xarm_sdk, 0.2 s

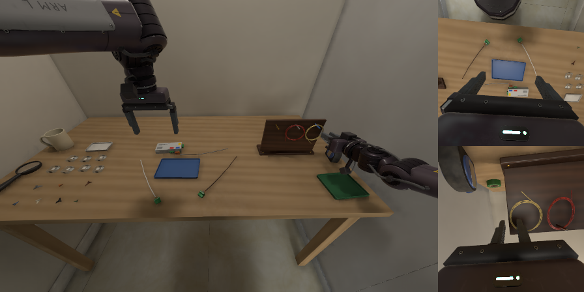R 679 -487 925, 98 1 -21, -1 100 0, 24. L 542 183 1046, 0 0 -100, 0 100 0, 110. Base. Camera 142 -4 1289, 79 -1 -61, -2 -100 0
right.set_servo_cartesian([678.7, -487.4, 925.0, 179.6, 78.0, -180.0])
right.set_gripper_position(189)
left.set_servo_cartesian([541.8, 183.0, 1046.0, 179.9, -0.2, 180.0])
left.set_gripper_position(850)
base.move(0.0, 0.0, 0.0)

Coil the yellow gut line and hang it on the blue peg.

right.set_servo_cartesian([649.7, -488.5, 933.3, 179.3, 77.9, -180.3])
right.set_gripper_position(498)
left.set_servo_cartesian([541.3, 183.0, 1046.3, 179.9, -0.1, 180.0])
base.move(-0.1, 0.0, 0.0)
